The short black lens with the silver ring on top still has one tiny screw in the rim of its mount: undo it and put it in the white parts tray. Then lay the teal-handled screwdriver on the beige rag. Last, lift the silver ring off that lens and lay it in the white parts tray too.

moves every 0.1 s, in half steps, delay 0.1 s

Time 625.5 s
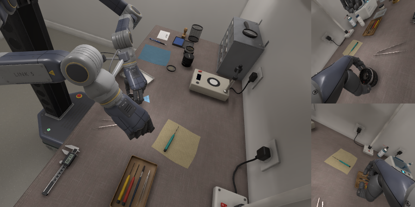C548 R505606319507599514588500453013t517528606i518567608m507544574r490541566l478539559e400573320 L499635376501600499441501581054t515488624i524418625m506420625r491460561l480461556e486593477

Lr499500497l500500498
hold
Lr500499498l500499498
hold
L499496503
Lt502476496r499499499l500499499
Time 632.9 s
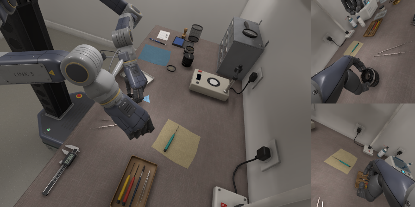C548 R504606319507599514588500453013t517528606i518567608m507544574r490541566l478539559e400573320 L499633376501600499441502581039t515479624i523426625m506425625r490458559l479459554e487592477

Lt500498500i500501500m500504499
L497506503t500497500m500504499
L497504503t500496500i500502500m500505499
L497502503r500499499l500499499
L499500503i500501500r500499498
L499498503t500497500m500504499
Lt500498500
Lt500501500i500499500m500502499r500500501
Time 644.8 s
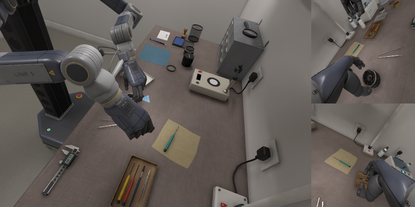C548 R505606319507599514588500453013t517528606i518567608m507544574r490541566l478539559e400573320 L498628375501600499441501581066t515493624i524413626m506413625r490459566l478461560e487590475

L499488503
L499494503
hold
hold
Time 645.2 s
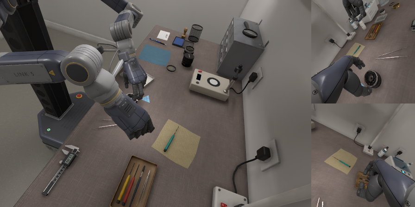C548 R505606319507599514588500453013t517528606i518567608m507544574r490541566l478539559e400573320 L498626375501600499441501581066t515493624i524413626m506413625r490459566l478461560e488590475

hold
Lt500502500i499497500m499505499
Lt500508500i496491500m499522490
Lt501514500i494485500m499536472
Lt501515498i494487498m500535460
Lt500510498i497492498m500519464
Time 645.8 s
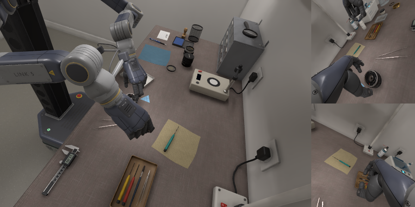C548 R505606319507599514588500453013t517528606i518567608m507544574r490541566l478539559e400573320 L498626375501600499441501581068t515505625i519400625m505444605r490459566l478461560e488590475

Li498496499m500505481
Li498498500m501502493
Lt500501500m501501496
hold
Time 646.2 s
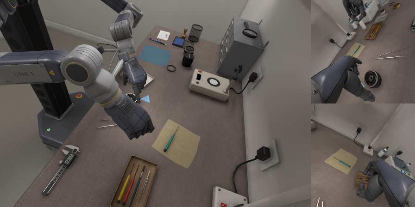C548 R505606319507599514588500453013t517528606i518567608m507544574r490541566l478539559e400573320 L498626375501600499441501581072t515512623i516394624m506456577r490459566l478461560e488590475

hold
hold
L499504503t500496501i500504501
L499508503t500488501i500512501
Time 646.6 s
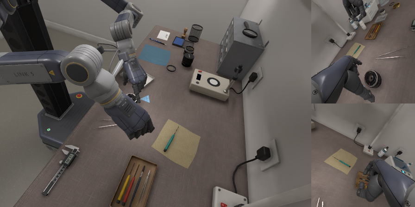C548 R505606319507599514588500453013t517528606i518567608m507544574r490541566l478539559e400573320 L498627375501600499441501581069t515511623i515398625m506457575r490459566l478461560e487590475

L499512503i500512500e501500502
L499512503t500487500i500508499
L499510503t500496501i500499500r500500499
L499510503t500490500i500506500m500500497r500500498l501500498
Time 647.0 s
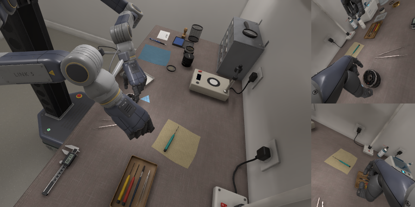C548 R505606319507599514588500453013t517528606i518567608m507544574r490541566l478539559e400573320 L498629375501600499441501581049t515497625i515409626m506457575r490459566l478461560e487591476

L499506503t500498500i500503500m500500499r499500500l501500500
L498504501t500494500i500506500m500500499r500500499l500500499
Lt500501500i500499500m500500502r500500501l500500501
hold
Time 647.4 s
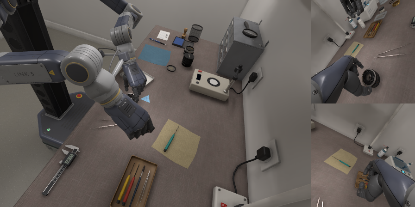C548 R505606319507599514588500453013t517528606i518567608m507544574r490541566l478539559e400573320 L498631375501600499441501581041t515492625i515415626m506457573r490459565l479461559e487591475

Lm500500501
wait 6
L496506501
L496514500t500501500
L496516501t500496500i500505500m500500499r500500499l500500499
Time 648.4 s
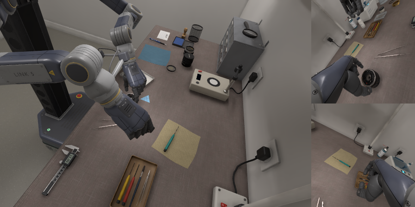C548 R505606319507599514588500453013t517528606i518567608m507544574r490541566l478539559e400573320 L497632375501600499441501581044t515493625i515413626m506457574r490459566l479461560e486592475

L497512503t500499500i500501500m500499500r500501500l500501500
L499508503t500497500i500503500m500500499
L499506503t500500499i500499500m500500501l500500501
L499504503
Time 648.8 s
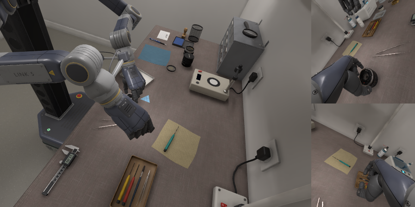C548 R505606319507599514588500453013t517528606i518567608m507544574r490541566l478539559e400573320 L497635375501600499441501581040t515491625i515416626m506456574r490460566l479461560e486593476

L499502503t500501500r500499500
hold
hold
hold
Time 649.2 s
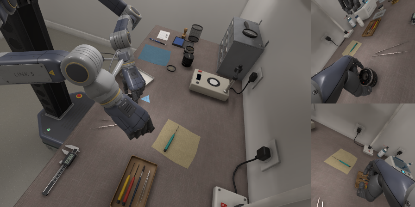C548 R505606319507599514588500453013t517528606i518567608m507544574r490541566l478539559e400573320 L497635375501600499441501581038t515490624i515417626m506456575r490460566l479461560e486594476

Lt500496500i500504500
Lt500495500
Li500504500
Lt500495500i500505500m500500499l501500499
Lt501482498i501518498m500500497r500500497l501500497
Lt502471495i503529495
Lt502468494i503531493m500500497r500500497l501500497
Lt503467493i504533492m500500497r500500497l501500497
Li503532492m500500497
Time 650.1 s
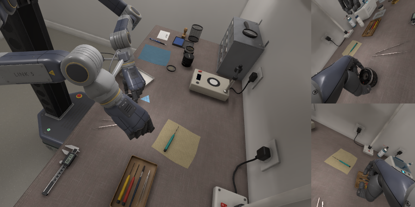C548 R505606319507599514588500453013t517528606i518567608m507544574r490541566l478539559e400573320 L497635375501600499441501581036t514488624i516419626m506456571r490460562l479461556e486594476

Lm500500497r500500497l500500498
Lm500500497r500500497l500500498
hold
Lm500500497r499499498l500499498
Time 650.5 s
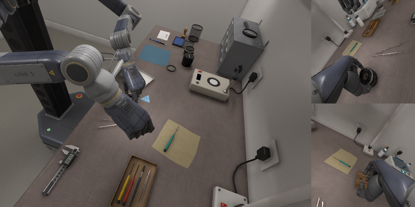C548 R505606319507599514588500453013t517528606i518567608m507544574r490541566l478539559e400573320 L497635375501600499441501581036t515488625i515419625m506456567r491460559l479461553e486594476

hold
Lm500500497r500499498
L499496503
L499494503m500499498r500499499l500499499
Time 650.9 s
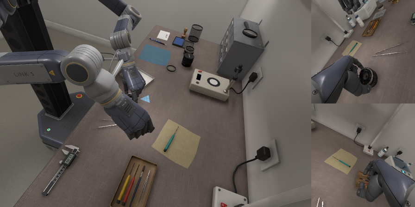C548 R505606319507599514588500453013t517528606i518567608m507544574r490541566l478539559e400573320 L497635375501600499441501581036t515488625i515419625m506456563r490459557l479460552e486593476

hold
hold
L497508503500500500500t502475494i503524494r499498499
hold
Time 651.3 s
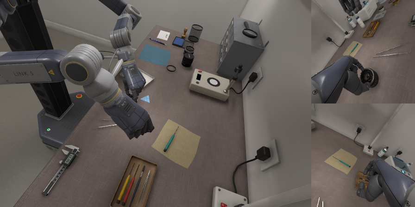C548 R504606319507599514588500453013t517528606i518567608m507544574r490541566l478539559e400573320 L497633375501600499441502581025t515481624i516426625m506455562r490458556l478459551e486593475

Lt503475493i503525493
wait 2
L497506503t502478495i502523494m500500501r500500501
Lt501487498i500514498m500501505l500500501
L500504504t500498500i499503500m500502508r500501505l501502506
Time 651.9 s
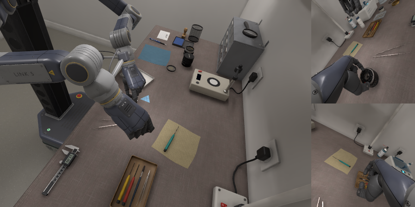C548 R504606319507599514588500453013t517528606i518567608m507544574r490541566l478539559e400573320 L497633375501600498441502581025t515480624i516425625m506455563r490457556l478459551e486593475

Lt500502500i499499500m500500506r500502505l501502507
Lt500503501m500500506r500501504
L497506503m500500505r500500502l500500503
Lt500504501r500500502
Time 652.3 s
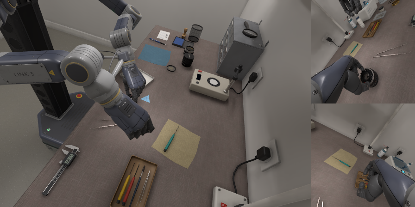C548 R504606319507599514588500453013t517528606i518567608m507544574r490541566l478539559e400573320 L497633375501600498441502581023t515479624i515425625m506457572r490458562l479461558e486593475

Lt500505501r500500502
L498506505500498500500r500500502
L498506505500488500500t501506501
L497506503500480500500r500501501
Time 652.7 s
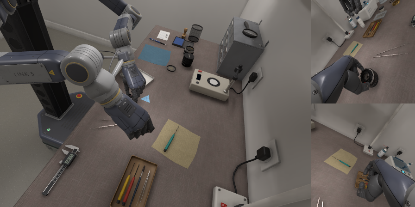C548 R505606319507599514588500453013t517528606i518567608m507544574r490541566l478539559e400573320 L497633375501600499438502579025t515480624i515425625m506457574r490458564l478461559e486593475

L497506503500476500500r500501501
L497506503500476500500t501505500e496500484
L497506503500484500500r500501501
Lt502503500
